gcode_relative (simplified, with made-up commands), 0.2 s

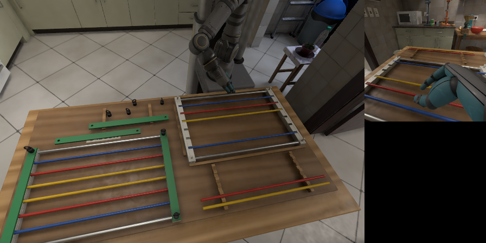R 355 -80 105, 5 70 -71, 99 -10 -4, 6, tips 13 26 105, 13 53 106, 5 37 62. Base. Camera 829 -412 612, -55 16 -82, 19 98 6

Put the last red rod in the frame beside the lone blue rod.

G91 G1 X0.0 Y0.5 Z0.0 A0.0 B0.0 C0.0 S6.2
M100 (base) 0.0 -21.0 0.0
